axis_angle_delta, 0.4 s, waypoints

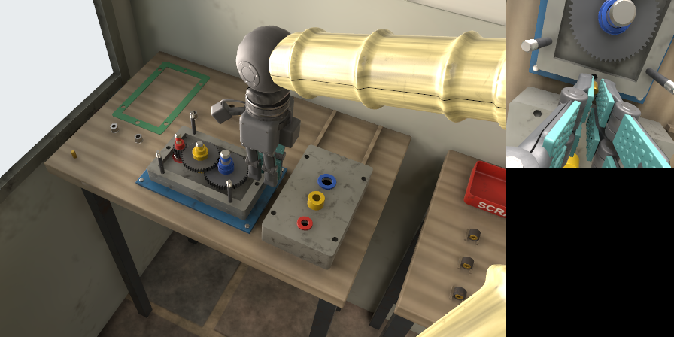R 618 -218 82, -1 -1 -100, 96 -27 -1, 6. Camera 116 -295 707, 62 12 -77, 20 -98 0

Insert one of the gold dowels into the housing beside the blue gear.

position: 0.1 0.0 -0.5; rotation: 0.92 -0.36 -0.18 0.1; gripper: 0.0
